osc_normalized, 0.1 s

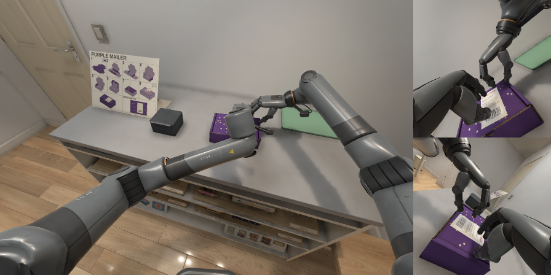R 692 -184 953, 10 32 -94, 23 91 34, 27, tips 16 23 124, 25 66 124, 6 66 125, -14 66 121. L 638 -116 968, 37 -9 -92, -91 13 -38, 26, tips 17 -26 123, 25 -68 125, 6 -68 125, -14 -68 121. Base. Camera 131 4 1388, 70 4 -71, 5 -100 0

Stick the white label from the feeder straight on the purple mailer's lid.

[-0.004, -0.006, -0.032, 0.000, 0.000, 0.000, 0.54, 0.000, 0.000, 0.000, 0.000, 0.000, 0.000, 0.000, 0.000, 0.000, 0.000, 0.000, 0.000, 0.016, -0.005, -0.007, 0.011, 0.112, -0.005, 0.46, 0.000, 0.000, 0.000, 0.000, 0.000, 0.000, 0.000, 0.000, 0.000, 0.000, 0.000, 0.000, 0.000, 0.000, 0.000]
